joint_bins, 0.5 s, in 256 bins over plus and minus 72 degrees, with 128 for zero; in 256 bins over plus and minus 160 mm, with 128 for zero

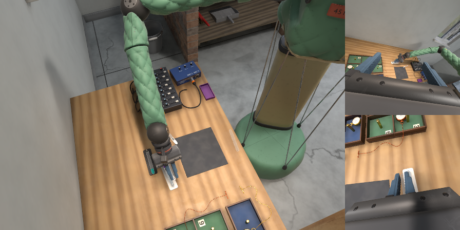R joints 57 77 -93 102 -91 20 -21, 685 -510 880, 49 38 -79, 62 -79 0, 12. L joints 85 45 -74 111 -56 37 -16, 737 -24 1432, 7 -94 -32, -94 -17 29, 110. Torso joints 863. Camera 1013 -343 1896, -51 -21 -83, -27 96 -8

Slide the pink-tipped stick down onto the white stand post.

129 125 127 124 132 128 124 20 128 128 128 128 128 128 128 255 128
